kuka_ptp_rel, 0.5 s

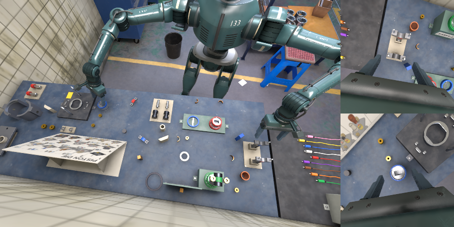R joints 91 62 -108 62 92 -57 17, 571 -537 920, 32 -10 -94, -26 -96 2, 76. L joints 118 71 -122 111 80 -71 56, 476 372 1002, 32 9 -94, 26 -96 -1, 86. Torso joints 416. Base. Camera 814 56 1697, -37 -19 -91, -38 92 -4

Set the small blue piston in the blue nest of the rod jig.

R: PTP_REL {A1 -1.15, A2 -0.29, A3 0.09, A4 -0.47, A5 0.09, A6 1.01, A7 -0.07}
